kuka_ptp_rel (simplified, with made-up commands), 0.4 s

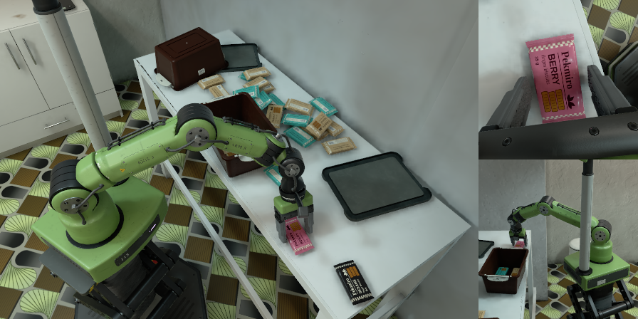R joints -49 63 -13 66 13 48 -111, 478 301 838, 29 -21 -93, -59 -81 0, 72. Torso joints 177. Camera 633 -222 1719, -37 56 -74, 84 54 -1

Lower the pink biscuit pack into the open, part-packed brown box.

PTP_REL {A1 -0.02, A2 0.31, A3 0.10, A4 0.27, A5 0.01, A6 -0.88, A7 0.30}
GRIP(52.0)
